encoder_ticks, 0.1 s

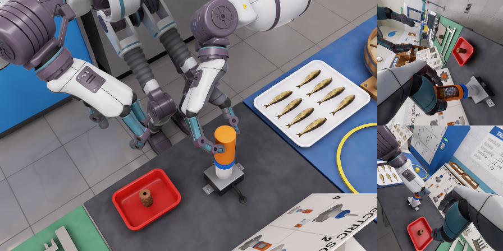R joints 12 102 51 106 109 -74 1, 643 -446 299, 0 0 -100, 89 45 0, 60, tips 21 18 153, 30 98 154, 6 98 154. L joints 138 13 -87 104 56 -62 6, 730 -257 189, 68 9 -73, -13 99 0, 38, tips 21 -27 153, 30 -87 155, 5 -86 154. Torso joints 281. Camera 1086 -565 890, -50 31 -81, 60 80 -6
2189,3213,2625,3252,3286,1202,2055,60,21,18,153,30,98,154,6,98,154,3620,2192,1057,3237,2680,1345,2121,38,21,-27,153,30,-87,155,5,-86,154,281

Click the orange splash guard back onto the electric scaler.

2189,3213,2625,3252,3286,1202,2054,60,21,18,154,30,98,155,6,98,154,3612,2192,1053,3241,2669,1346,2126,24,24,-63,142,29,-63,148,6,-74,150,281
